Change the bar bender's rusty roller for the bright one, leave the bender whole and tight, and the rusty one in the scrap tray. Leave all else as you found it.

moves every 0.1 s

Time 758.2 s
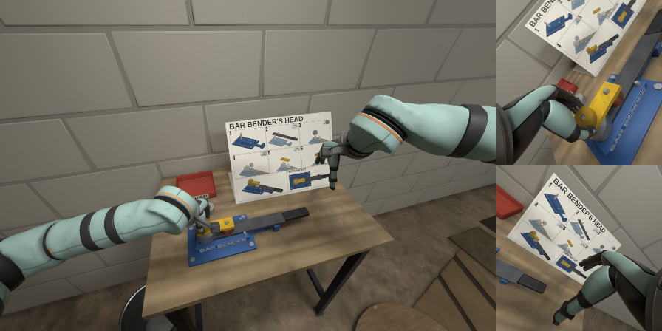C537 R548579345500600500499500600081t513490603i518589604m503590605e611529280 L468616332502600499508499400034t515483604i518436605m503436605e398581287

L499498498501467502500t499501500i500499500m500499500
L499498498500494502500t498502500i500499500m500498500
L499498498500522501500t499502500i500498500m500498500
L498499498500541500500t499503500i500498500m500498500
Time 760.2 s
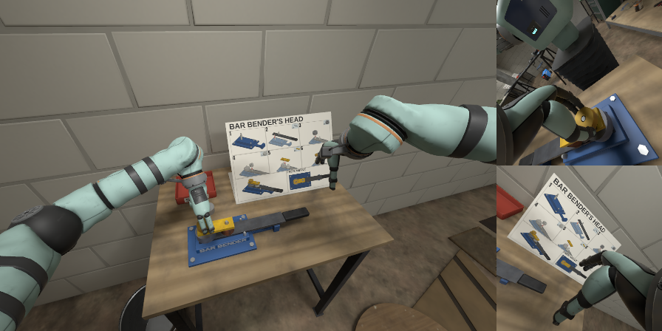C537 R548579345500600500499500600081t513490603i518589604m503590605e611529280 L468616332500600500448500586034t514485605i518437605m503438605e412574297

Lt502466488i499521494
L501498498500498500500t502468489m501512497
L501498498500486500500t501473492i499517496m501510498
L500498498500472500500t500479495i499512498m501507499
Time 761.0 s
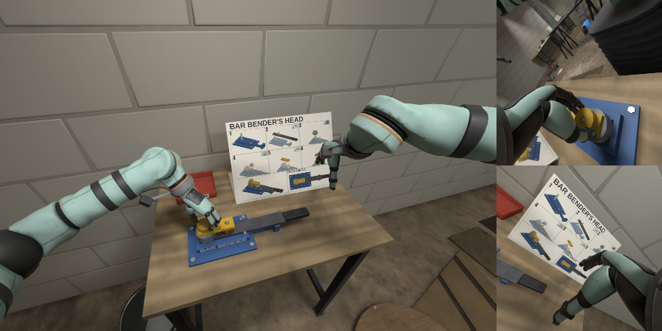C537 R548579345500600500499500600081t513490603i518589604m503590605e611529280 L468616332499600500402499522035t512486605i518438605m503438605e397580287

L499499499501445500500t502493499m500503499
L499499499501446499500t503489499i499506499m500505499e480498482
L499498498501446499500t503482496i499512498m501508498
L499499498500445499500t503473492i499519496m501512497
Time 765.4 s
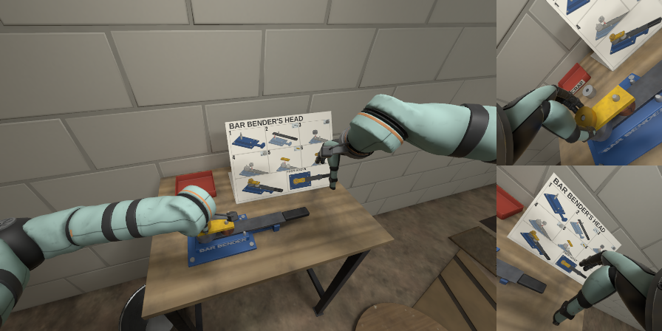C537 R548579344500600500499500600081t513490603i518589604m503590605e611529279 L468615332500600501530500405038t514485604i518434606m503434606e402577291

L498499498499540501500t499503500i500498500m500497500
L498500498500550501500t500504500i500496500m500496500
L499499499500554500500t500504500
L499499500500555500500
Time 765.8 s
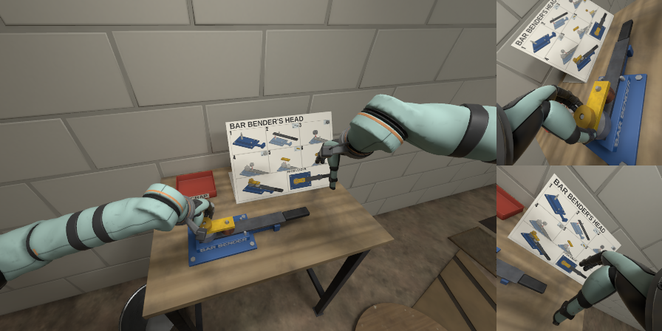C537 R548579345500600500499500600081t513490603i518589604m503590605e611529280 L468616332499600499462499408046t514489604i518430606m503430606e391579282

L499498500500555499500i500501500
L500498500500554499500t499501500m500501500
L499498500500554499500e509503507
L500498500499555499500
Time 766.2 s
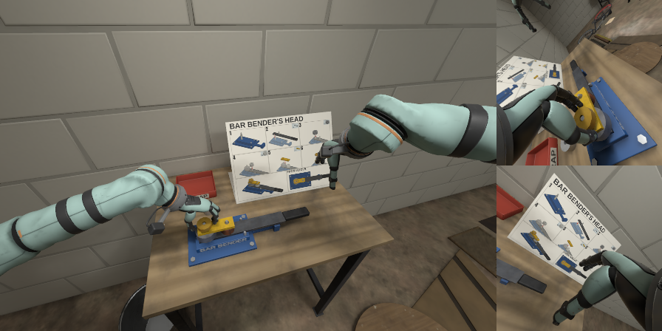C537 R548579345500600500499500600081t513490603i518589604m503590605e611529280 L468616332499600501406499466047t513490604i518431606m503430606e389578280

L501498500499555500500
L501498499499555500500t500497500i500502500m501503500
L501498499499555500500t500495500i500504500m501506500
L501498499500553500500i500505500
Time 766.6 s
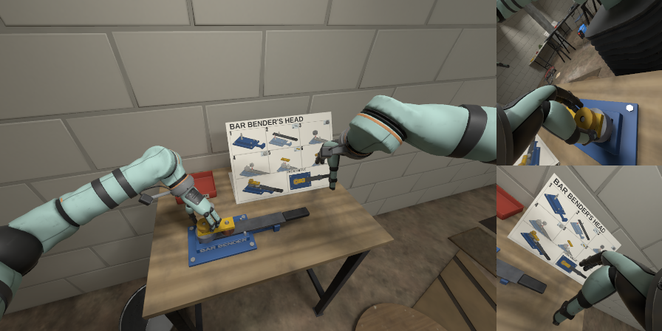C537 R548579345500600500499500600081t513490603i518589604m503590605e611529280 L468616332500600500412500547042t513488605i518433606m504433606e401577291

L500498499500546500500t500496500i500505500m500505500
L500498499500537501500i500502499m500502499
L501498499500521501500t500483497i500510498m500506498
Lt502468490i499519495m500510497
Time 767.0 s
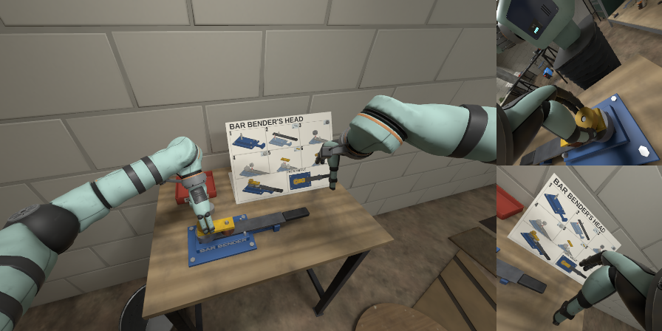C537 R548579345500600500499500600081t513490603i518589604m503590605e611529280 L468616332501600500448500585036t514486605i518437605m504438605e412573297

L499498498t503463486i499522493m500512496
Lt503463486i499523493
L500497498500498500500t502467489i500521494
L500497498500486500500t502472492i500518496m501510498
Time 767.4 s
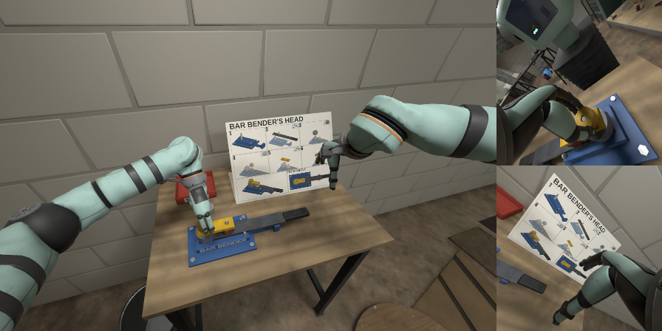C537 R548579344500600500499500600081t513490603i518589604m503590605e611529279 L468616332500600500447500585033t513484605i517438605m503439605e412573297

L500498497500472500500t501479494i500513497m501507498
L500498497500459500500t501484497i500509499m500505499
L500498498500450500500t501488498i500506499m500504499
L499498498500446500500t502490498i500504499m500503499
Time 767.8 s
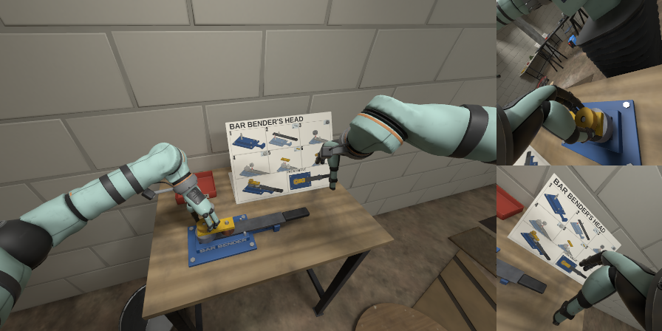C537 R548579344500600500499500600081t513490603i518589604m503590605e611529279 L468616332499600500409499542035t511486605i518438605m503438605e400577290

L499498499500445500500t503492499i500503499m500502499e469506474
L499498499501446499500t504492499m500503499
L499499498501446499500t504488498i499508499m500506499
L499499498501445499500t504480496i499513498m500509498
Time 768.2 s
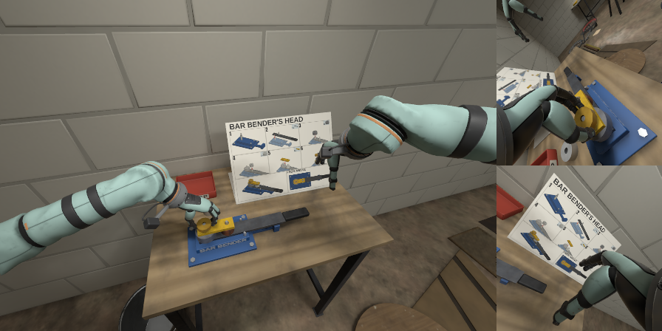C537 R548579345500600500499500600081t513490603i518589604m503590605e611529280 L468616332499600500408499461035t512485604i518436605m503437605e388577280

L500498498501445499500t504473493i499519496m501512497e497500498
L500498498500446500500i499519495
L500499498500445500500t504477494m501511497
L500499498501445500500t504480495i499515497m500510498
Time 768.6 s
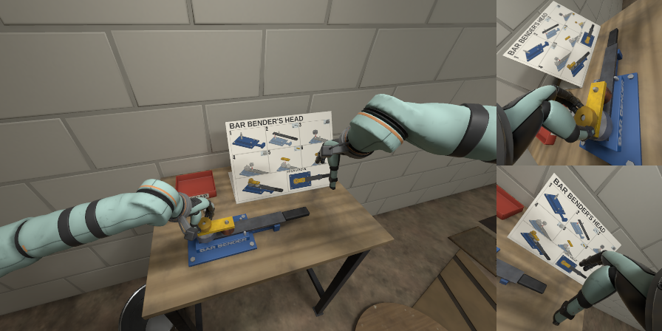C537 R548579345500600500499500600081t513490603i518589604m503590605e611529279 L468615332500600499467499406034t513483604i518436605m504437606e391576282

L500498498501446500500t502486497i500511498m500507498
L500498498501454501500t500495499i500504499m500502499
L500498498501467501500t499500500i500499500m500499500
L499498498500494501500t499501500m500499500
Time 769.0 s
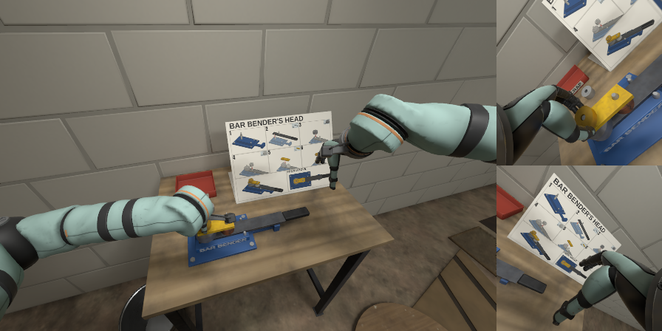C537 R548579344500600500499500600081t513490603i518589604m503590605e611529279 L468615332501600500533500406036t513484604i518435605m503436606e402574292

L499498498500521501500t500502500i500499500m500499500
L499499498500540501500t500502500i500499500m501498500
L499499499500551500500t500506500i500496500m501495500
L499499499500554500500i500496500
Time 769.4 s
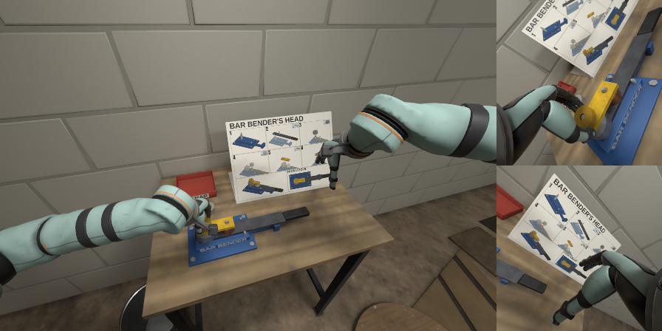C537 R548578345500600500499500600081t513490603i518589604m503590605e611529280 L468615332500600499481499402042t513487605i518432606m504432606e393577285

L499499499500554500500
L500498500500555499500i500501500m500500499
L500498500500555499500e498500498
L500498500499554499500
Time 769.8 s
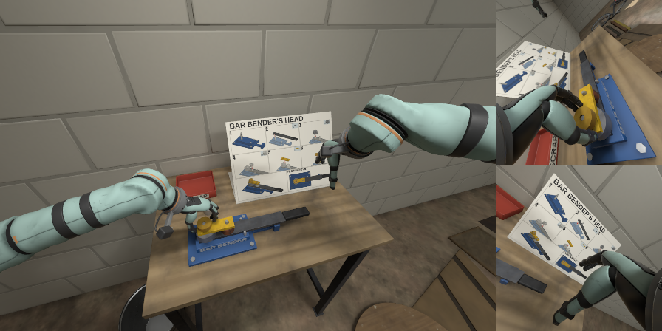C537 R548579345500600500499500600081t513490603i518589604m503590605e611529280 L468615332499600501415499448047t513491605i518430606m504430605e387576280

L500498500499554499500
L500498500499555499500
L501498499499555500500t500497500i500502500m499502501
L501498499499554500500t500495500i500504500m499505501
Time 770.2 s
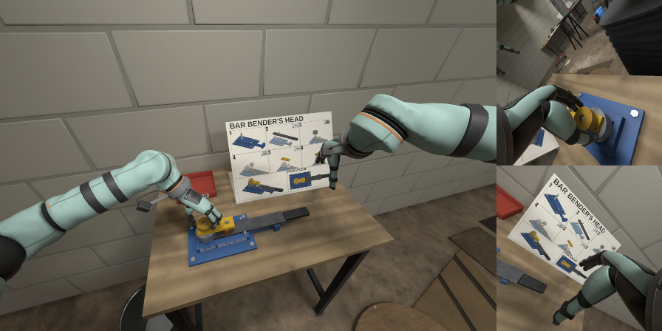C537 R548579345500600500499500600081t513490603i518589604m503590605e611529280 L468615332500600501404500528046t513490605i518431606m504431605e397576288

L501498498500553500500t500495500i500505500m500505500
L501497498500546500500t500496500i500505500m500506500
L500497499500534501500t500499500i500501500m500501500
L500498499500507501500t500489498i500506499m500503499
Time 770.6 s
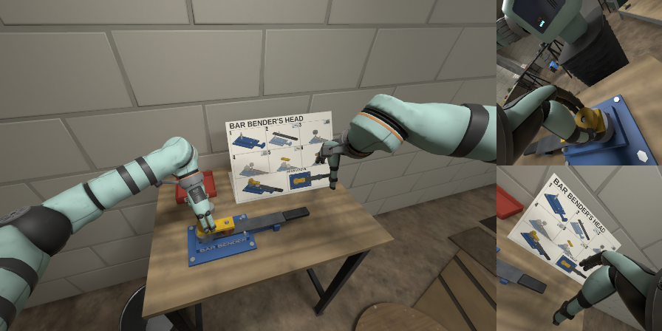C537 R548579344500600500499500600081t513490603i518589604m503590605e611529279 L468615332501600501442500582038t513487605i518436606m503437606e410573297

L500498498500478501500t502473493i499516496m500507497
L499498498500459501500t503464487i499522493m500511496
L500498498500450500500t504463486i499522493m501511497
L500498498500447500500t505463486i499524493m501513497
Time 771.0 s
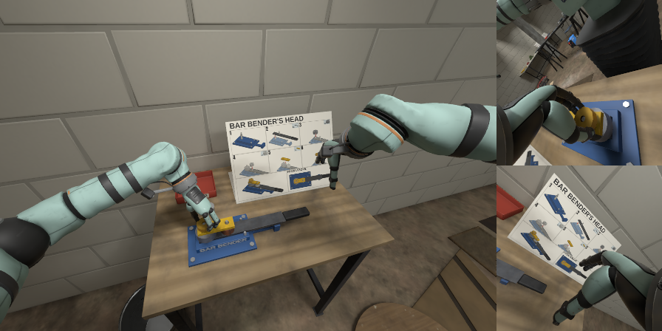C537 R548578344500600500499500600081t513490603i518589604m503590605e612529279 L468615332499600501409499542033t512484604i518438605m503438604e400576290

L500498498500445499500t505467489i499521494m501512497
L500499499500445499500t505473492i499517496m500510498e474500477
L500499498500446499500t505480495i498512497m500507498
L499499498500445500500t504485497i498509498m501505499
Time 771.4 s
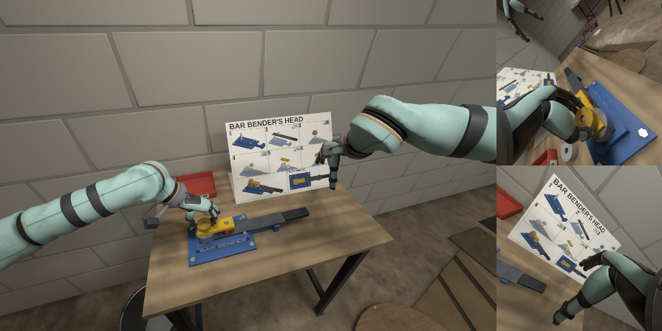C537 R548579345500600500499500600081t513490603i518589604m503590605e611529280 L468616332499600500408499461034t512484604i519438605m503437605e388575281

L499499498500445500500t504490498i499507499m501504499e498500498
L500499498501445499500t503493499i499506499m501504499
L500499498501445499500t502492499i499508499m500506499
L500499498500445500500t502487498i499512498m500508499
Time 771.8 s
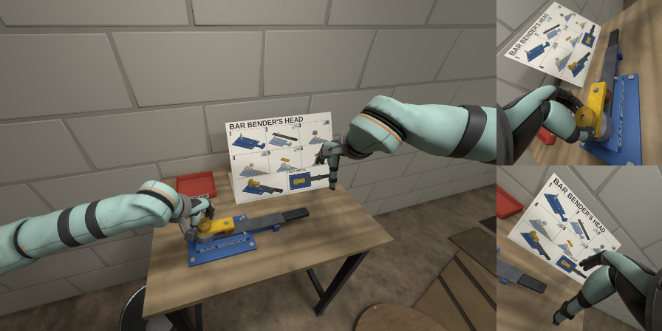C537 R548579345500600500499500600081t513490603i518589604m503590605e611529280 L468616332501600500467500406035t513484604i518436605m503436605e390576283

L500499498500447501500i499511498m500507499
L500498498501454501500t500496499i500504499m501502499
L500498498501466501500t499501500i500499500m501499500
L499498498500494501500t499502500i500499500m500498500
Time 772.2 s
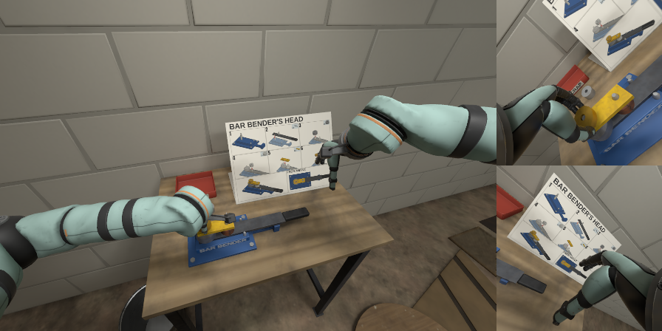C537 R548579345500600500499500600081t513490603i518589604m503590605e611529280 L468616332501600500534500406037t513484604i518435605m503435605e402574292

L499498498500522501500t500502500i499498500m500498500
L499499498500540501500t500503500i500498500m500498500
L499499499500550500500t500505500i500496500m500496500
L499499499500554500500t500504500
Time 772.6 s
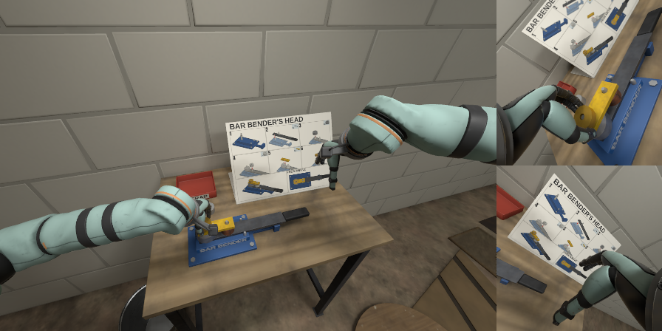C537 R548579345500600500499500600081t513490603i518589604m503590605e611529280 L468616332500600500481499402043t513487604i518431605m503432606e393577285

L499499499500555500500t500503500
L499498500500555499500i500501500m501500500
L499498501500554499500
L500498501500554499500
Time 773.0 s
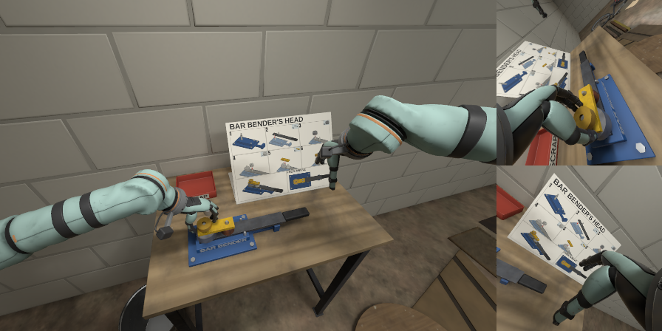C537 R548579345500600500499500600081t513490603i518589604m503590605e611529280 L468616332499600500415499448047t513490604i518430605m504430606e387574280

L500498500499554499500e518507515
L501498499499555499500
L501498499499555500500t500497500i500503500m500503500
L501498499499555500500t500495500i500505500m500505500
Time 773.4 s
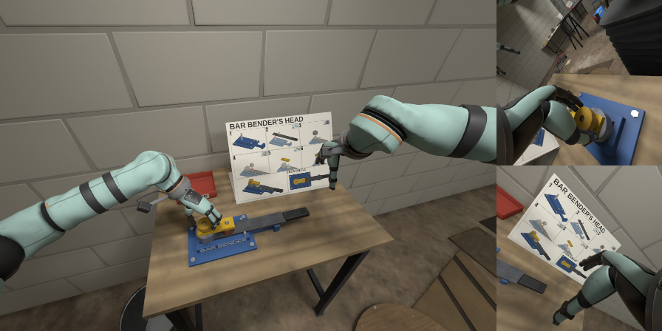C537 R548579345500600500499500600081t513490603i518589604m503590605e611529280 L468616332500600501404500527046t513490604i518431606m504431606e397576288

L501498498499554500500i500505500m500505500
L501498499500546501500t500496500i500505500m500506500
L501497499500536501500i500502500m500501500
L500497498500521501500t500484497i499510498m500504498
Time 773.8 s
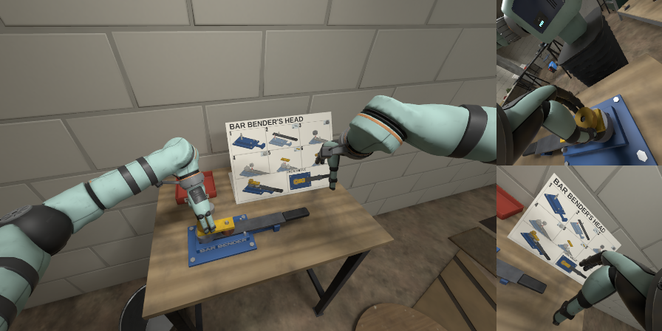C537 R548579345500600500499500600081t513490603i518589604m503590605e611529280 L468616332501600500444500583038t514487605i518437606m504437606e411573297

L500498499t501468491i499519495m500509497
Lt502460484i499524492m500512496
Lt501464486i499523492
L501498498500498500500t501468489i499522494m500512497
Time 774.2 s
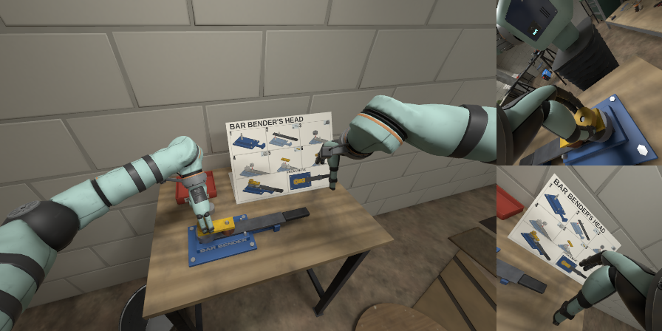C537 R548579345500600500499500600081t513490603i518589604m503590605e611529280 L468616332500600500448500586033t515484604i518438605m503438605e412572298

L502498498500486500500t500473491i500518495m500510497
L502498498500472500500t499478495i500514497m501507499
L501498498500459500500t498484496i500510498m501505499
L501498499500450500500t498488498i499507499m500504500
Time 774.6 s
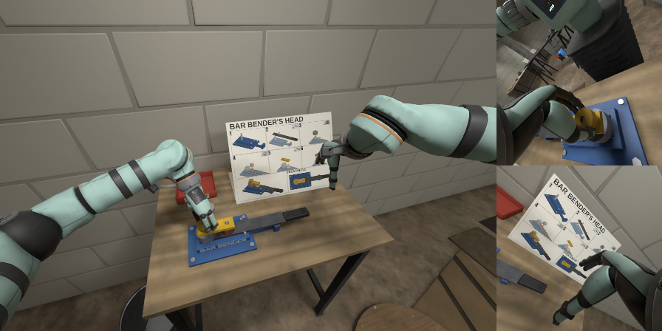C537 R548579345500600500499500600081t513490603i518589604m503590605e611529280 L468616332500600500419499559034t513485605i518439605m504438605e404575293

L500499499500446500500t499490498i499505499m500503499
L500499499500445499500t500492499i499503499m500502499
L500499500500445499500m500503499
L499499500500446499500t502489498i499507499m500505499
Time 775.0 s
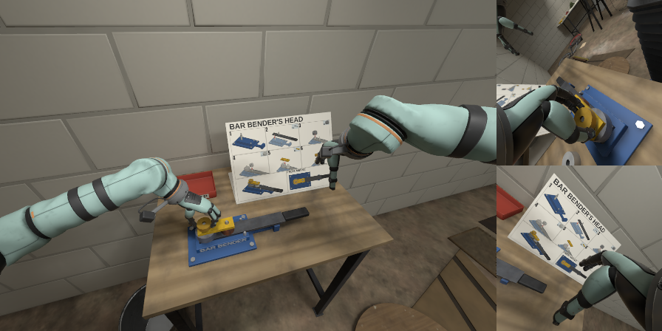C537 R548579345500600500499500600081t513490603i518589604m503590605e611529280 L468616332499600500402499480036t512485604i518438605m504437605e390575283

L499498499501446500500t502482496i499512498m500507498e488495490
L499499499501446500500t503475493i499517496m500510497
L499499499500446499500i499518495m500511497
L499498499500445500500t502477494i499517496
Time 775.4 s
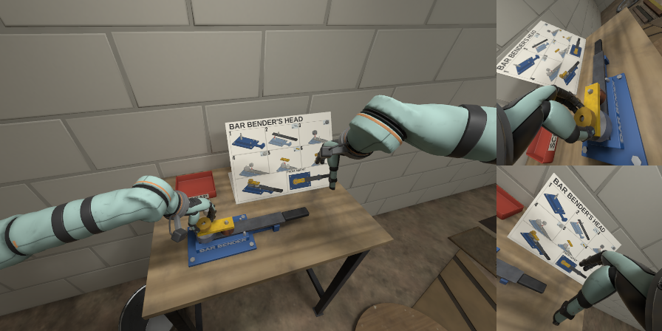C537 R548579345500600500499500600081t513490603i518589604m503590605e611529280 L468615332500600499448500415034t513483604i518437605m503436605e388573281

L498499499501445501500t502479495
L498498499501446501500t501485497i499512498m500508499
L498498498501454501500t500495499i500504499m500503499
L498498498501467501500t499500500i500499500m500499500
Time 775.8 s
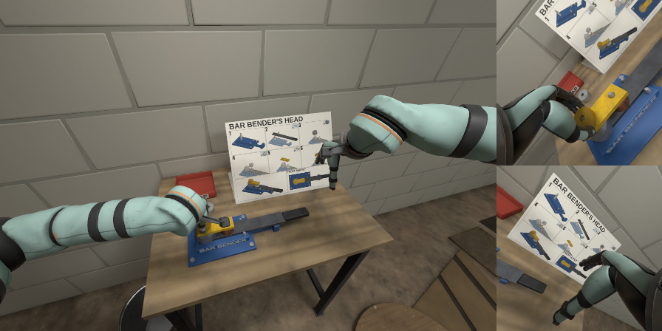C537 R548579345500600500499500600081t513490603i518589604m503590605e611529279 L468615332501600500523500403035t514483604i518436606m503436606e399573291

L498498498500494502500t499501500m500499500
L498498498499521502500t499502500i499499500m500498500
L498499498499540501500t499502500i499499500m500498500
L498499498500551500500t499505500i500496500m500495500
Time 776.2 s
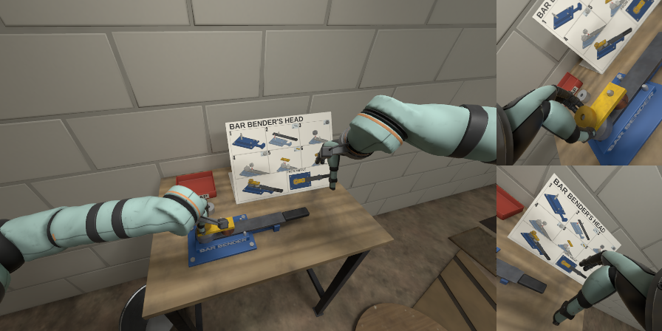C537 R548579345500600500499500600081t513490603i518589604m503590605e611529280 L468615332500600499502499400040t513486604i518433606m503433606e396574288

L499499499500555500500t500505500
L499499500500555500500
L500499500500555500500t500502500i500500499m500501500
L500499500500555499500i500501500
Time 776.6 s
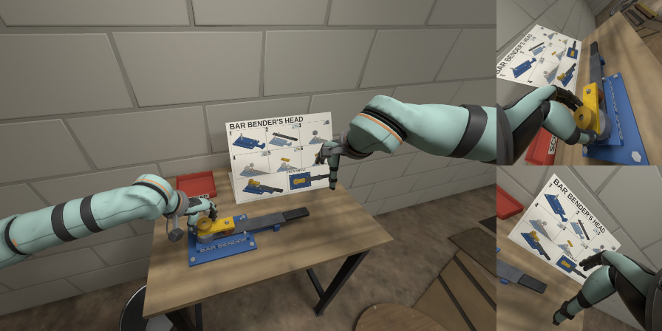C537 R548579345500600500499500600081t513490603i518589604m503590605e611529280 L468616332499600500427499431047t513490604i518430605m503430606e387573280

L499498501500554499500
L500498500500555499500
L500498500500555499500
L500498499499555500500t500497500i500503500m501503500
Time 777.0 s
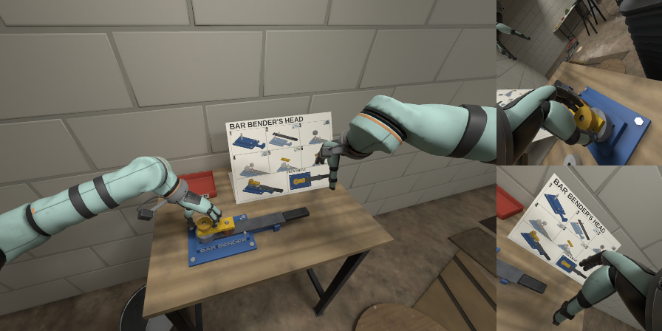C537 R548579345500600500499500600081t513490603i518589604m503590605e611529280 L468616332500600501400500507047t513491604i518431606m503431606e393574285

L501498499499556500500t500495500i500505500m500506500
L501498499500554500500t500495500
L501498499500546500500t500495500i500505500m500505500
L501497499500534501500t499500500i499501500m500501500
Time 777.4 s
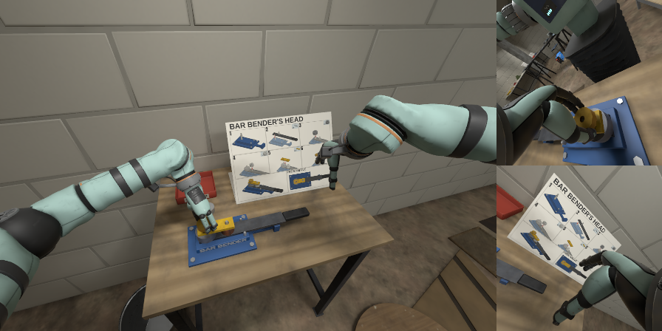C537 R548579345500600500499500600081t513490603i518589604m503590605e611529280 L468616332501600500433500575038t513487605i518436606m503437606e407572296

L501497499500507501500t500484497i499510498m500505498
L500498498500479500500t502469490i499520494m501510496
L499498498500460500500t503468490i499520494m501510496
L499498498500450500500m500510498
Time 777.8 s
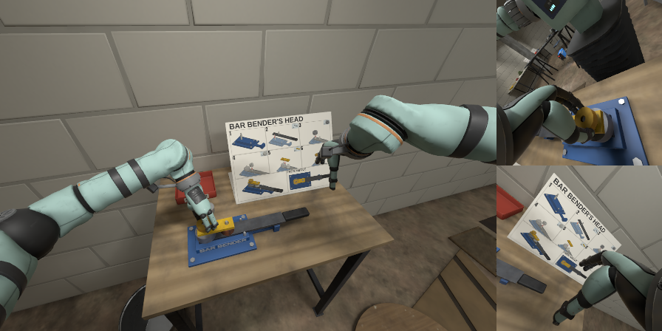C537 R548579344500600500499500600081t513490603i518589604m503590605e611529279 L468615332500600500419500559034t511485604i518439605m504439604e403573293

L499498498500447500500
L499498498501446500500t506472491i500518495
L499499498501445499500t505478495i500514497m501508498e473498478
L499499498500445499500t505484497i500510498m501506498
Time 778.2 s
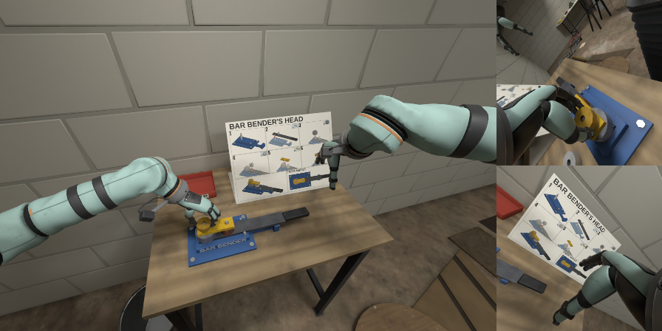C537 R548579345500600500499500600081t513490603i518589604m503590605e611529280 L468615332499600500402499480034t511484604i518438605m503438605e389573283

L499499498500446499500t504489498i499508499m501504499
L499499497500446500500t504492499i500506499m500504499e498499498
L500499497500445500500t503494499i500506499m500503499
L500499498501445500500t503492499i500510499m500506499
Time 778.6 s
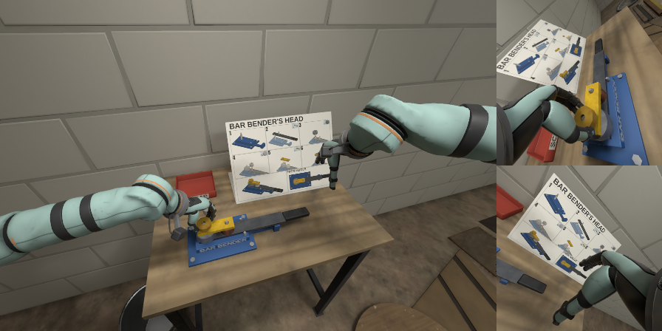C537 R548579345500600500499500600081t513490603i518589604m503590605e611529280 L468615332500600499448499414035t512484604i518436605m503437605e388572281

L500499498501445500500t504486497i499514497m501508498
L500499498501447500500t503487498i499512498
L500498498501454501500t500496499i500504499m500502499
L500498498500467501500t499501500i500499500m500499500
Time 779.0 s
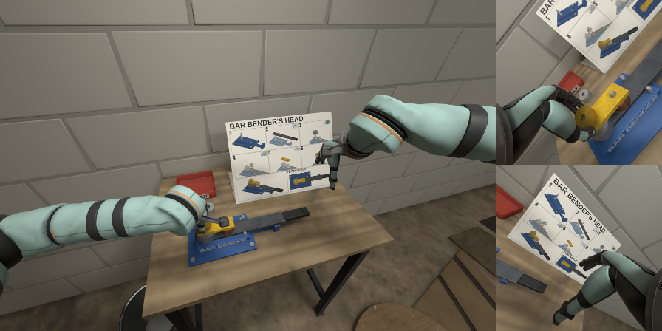C537 R548579345500600500499500600081t513490603i518589604m503590605e611529280 L468615332501600500524500403035t514484604i518436605m503437605e400571291

L500498498500494501500t499502500i500498500m500498500
L500498498500521502500t500502500i500498500m500497500
L499499498500540501500t500503500i500498500m500497500
L499499498500551500500t500505500i500496500m500496500
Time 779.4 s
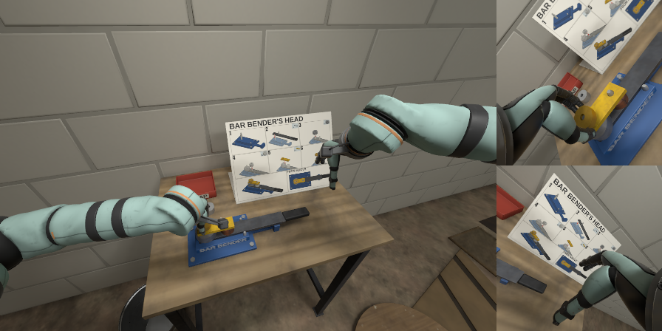C537 R548579345500600500499500600081t513490603i518589604m503590605e611529280 L468615332500600500502500400041t513486604i518432605m503433605e396573288

L499499499500554500500
L499499500500555500500i499498500
L500498500500555499500i499501500
L500498500500554499500
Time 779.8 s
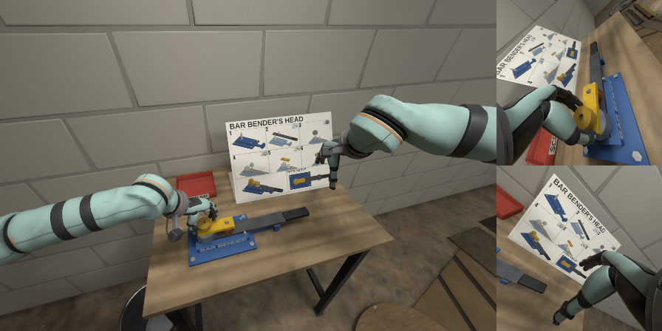C537 R548579345500600500499500600081t513490603i518589604m503590605e611529280 L468615332499600500427499432047t513490604i518430606m503431605e387572281

L499498500499554499500
L500498500499554499500
L501498500499554499500
L501498499499555500500t500497500i500502500m500503500
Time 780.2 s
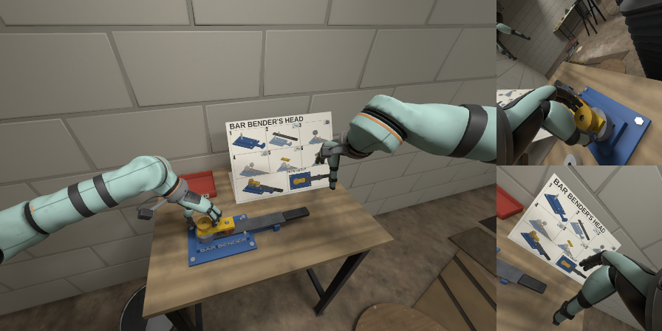C537 R548579345500600500499500600081t513490603i518589604m503590605e611529280 L468615332500600501400500507047t513490604i517431606m503430605e393573286

L501498498499555500500t500495500i500504500m500505500
L501498498499554500500t500495500i500505500m500505500
L501498499500546501500t500496500i500505500m500505500
L501498499500536501500t500500501i500501500m500501500
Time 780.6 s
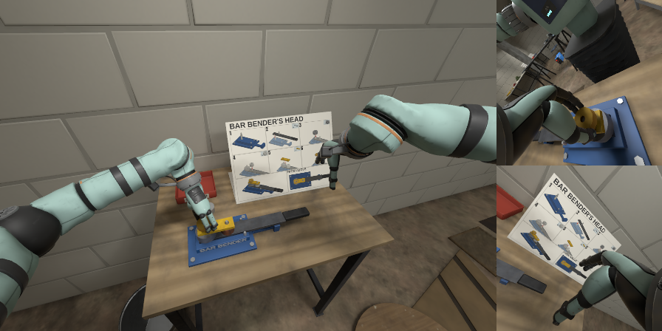C537 R548579345500600500499500600081t513490603i518589604m503590605e611529280 L468615332501600501434500575039t513487604i517435606m503436605e408571296

L500498498500521501500t501488499i500507499m501503499
Lt502472493i500517496m501508498
Lt504459483i500525491m501513495
Lt503462485i499522492m500511496
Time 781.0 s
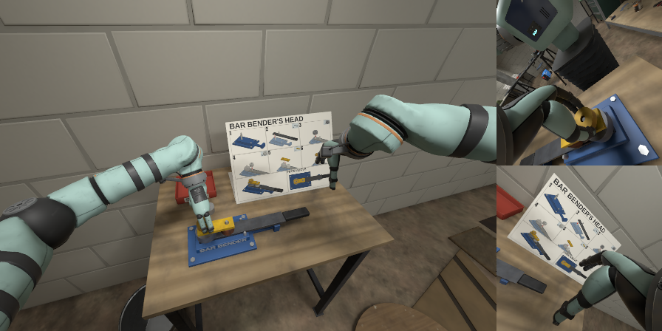C537 R548579344500600500499500600081t513490603i518589604m503590605e611529279 L468615332500600501449500586033t514485605i518439605m504438605e412570298

L501498498500498500500t502467488i499521494m500512497
L501497498500486500500t501472492i499517496m500510498
L501498498500471500500t500478494i500513497m500507498
L500498498500458500500t500483496i499509498m500505499
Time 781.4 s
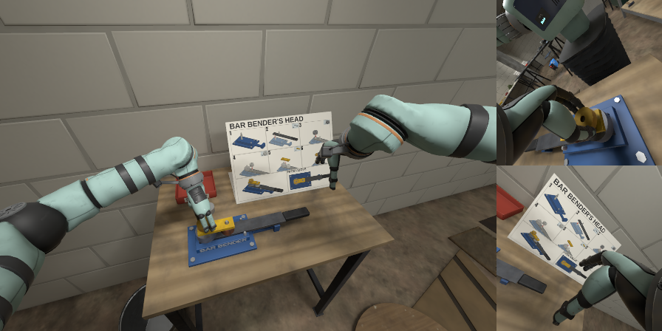C537 R548579344500600500499500600081t513490603i518589604m503590605e611529279 L468615332500600501431499572034t514485605i518439605m503438605e407572295

L500498498500450500500t500487498i499506499m500504499
L500498499500447500500t501490498i499505499m500503499
L500498499500445499500t501492499i500503500
L499499499500445499500t501493499
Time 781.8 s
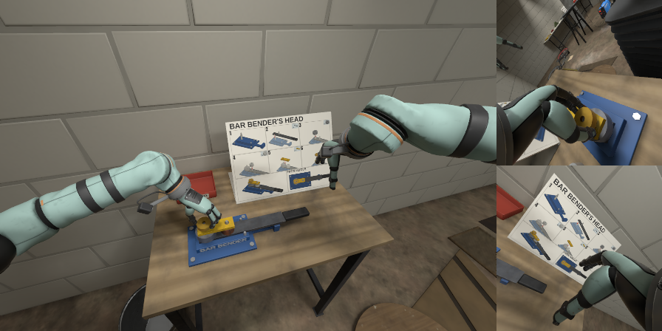C537 R548579345500600500499500600081t513490603i518589604m503590605e611529280 L468615332499600500400499501035t513485605i518438605m503437605e392573285

L499499499500446499500t501489498i500507499m500505499
L499499499501446500500t502484497i499511498m500507499e489494491
L499499498501446500500t503480495i499514496m501509498
L499499498500445499500t503479495i499515496
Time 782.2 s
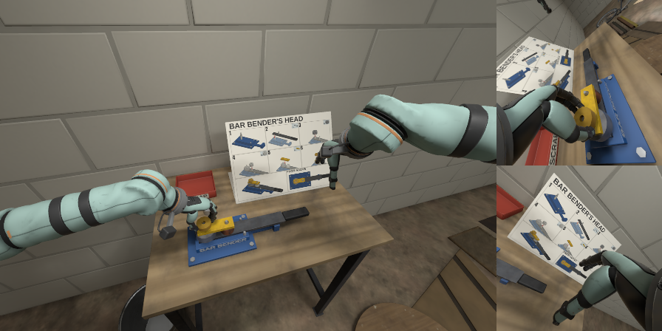C537 R548579345500600500499500600081t513490603i518589604m503590605e611529280 L468615332499600500432499427034t513484604i518437605m503436605e386570281

L499499499500445500500t503481496
L499498498501445501500t502482496i499514497
L499498498501446501500t501487497i499511498m500507498
L499498498501454501500t500496499i500504499m500503499
